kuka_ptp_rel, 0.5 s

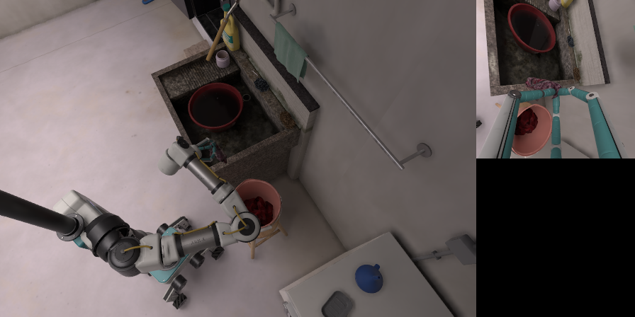R joints 79 40 -71 127 -134 95 -47, 551 -67 1094, 70 5 -71, 42 -84 35, 2, tips 0 -8 198, 6 5 200, -6 5 198. Torso joints 418. Base. Camera 219 -609 2230, 28 33 -90, 62 -78 -9

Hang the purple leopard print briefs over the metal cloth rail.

PTP_REL {A1 -0.08, A2 0.42, A3 0.10, A4 0.20, A5 0.08, A6 -0.24, A7 -0.07}
GRIP(70.5)
SET_base({forward -7.5, left -19.3, turn_left 0.27})
